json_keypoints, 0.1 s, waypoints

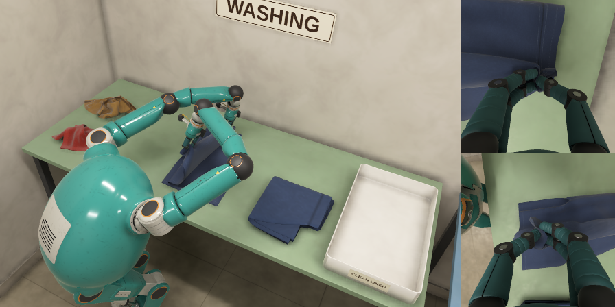R 394 55 196, -16 30 -94, 89 45 0, 0, tips 0 -3 145, 12 11 147, -12 14 147. L 710 188 78, 6 23 -97, 89 43 15, 0, tips 0 5 142, 12 -8 145, -12 -7 145. Base. Camera -260 -1078 1297, 46 59 -66, 81 -59 3
{"right": {"points": [412.2, 18.1, 309.2, 384.7, 50.1, 196.4, 402.6, 59.1, 196.4], "thumb": [0.0, -3.1, 145.0], "index": [11.5, 10.7, 146.8], "middle": [-11.5, 13.7, 146.7]}, "left": {"points": [703.7, 160.3, 194.6, 719.4, 191.8, 79.4, 701.6, 183.2, 76.4], "thumb": [0.0, 4.9, 142.3], "index": [11.5, -8.4, 145.1], "middle": [-11.5, -7.1, 145.1]}, "base": [0.0, 0.0, 0.000]}

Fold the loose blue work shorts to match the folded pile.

{"right": {"points": [410.8, 20.2, 310.3, 383.1, 51.0, 197.2, 401.0, 60.0, 197.0], "thumb": [0.0, 14.0, 135.3], "index": [11.5, -4.7, 139.9], "middle": [-11.5, -1.4, 140.7]}, "left": {"points": [703.2, 161.5, 194.6, 719.2, 192.8, 79.4, 701.4, 184.2, 76.4], "thumb": [0.0, -5.8, 136.8], "index": [11.5, 3.6, 139.7], "middle": [-11.5, 4.6, 139.3]}}
